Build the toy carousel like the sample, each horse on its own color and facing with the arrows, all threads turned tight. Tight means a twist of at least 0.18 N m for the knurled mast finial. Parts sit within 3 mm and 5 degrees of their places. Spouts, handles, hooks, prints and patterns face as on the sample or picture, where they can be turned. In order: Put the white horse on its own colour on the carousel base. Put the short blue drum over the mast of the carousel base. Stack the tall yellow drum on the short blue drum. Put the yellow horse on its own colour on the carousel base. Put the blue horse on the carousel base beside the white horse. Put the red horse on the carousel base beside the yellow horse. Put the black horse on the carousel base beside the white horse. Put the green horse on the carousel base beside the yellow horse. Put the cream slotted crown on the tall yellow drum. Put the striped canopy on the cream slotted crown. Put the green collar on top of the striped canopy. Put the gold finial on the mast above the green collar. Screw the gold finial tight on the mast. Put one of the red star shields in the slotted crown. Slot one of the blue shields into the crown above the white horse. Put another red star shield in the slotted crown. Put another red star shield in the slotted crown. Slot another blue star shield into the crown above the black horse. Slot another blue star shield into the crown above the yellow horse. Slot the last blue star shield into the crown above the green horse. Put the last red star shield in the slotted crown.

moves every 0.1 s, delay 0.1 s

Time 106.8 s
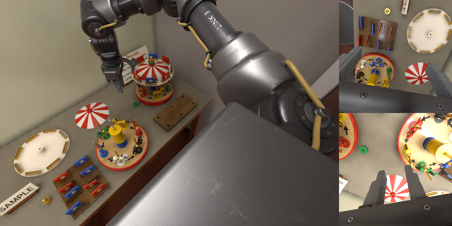C552 R446616376500600500503500400032e503525369 L367586297500600500431500572110e379504237

B545499478
R498504506 B553499475
B557499474
L501500501 B560498471
B558498473
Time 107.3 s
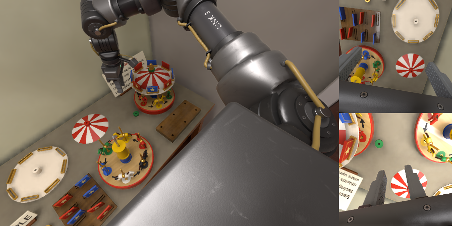C552 R447617376500600500503500400032e504525368 L367587297500600500431500572110e380504236

B554499476
L501499499 B547499480
B537499483
R500498497 B526499487
L503497496 B513500495
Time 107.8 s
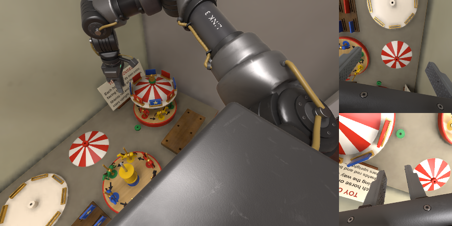C552 R447617376500600499503499400032e505525367 L368587297500600499431501572110e381504236

R503497496
hold
hold
hold
hold
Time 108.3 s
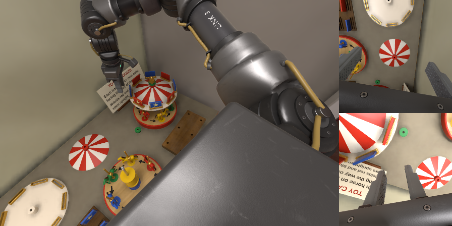C552 R446616377500600500503500400032e503525369 L367586297500600500431500572110e379504237

hold
hold
hold
hold
hold
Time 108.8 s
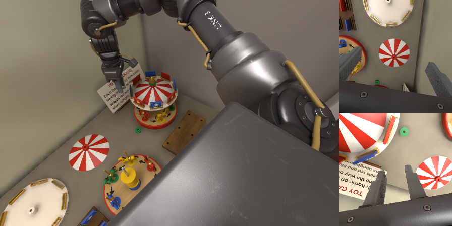C552 R446617376500600500503500400032e504525368 L367587297500600500431500572110e380504236

R502499489500499500500
R505497475500497500500
R509494456500492500500
R513491442500485500500
R515490432500475500500e501484495
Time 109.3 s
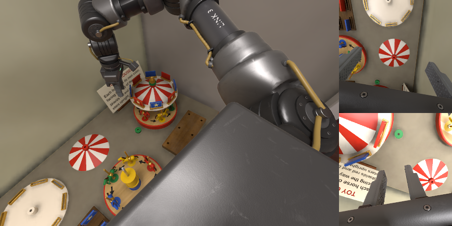C552 R448616367500600500507500400032e506523368 L367587297500600500431500572110e380504236

R515490429500467500500
R514490428499462499500
R514491428499461499500
R514491429499461500500
R515493428499460500500e470484476
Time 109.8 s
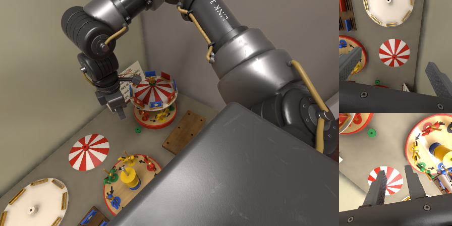C552 R455611334500600500557500418032e502516364 L367587297500600500431500572110e380504236

R515499428500460500500
R515507428500460499500
R514520431499461499500
R513531436499461499500
R512541441499462500500
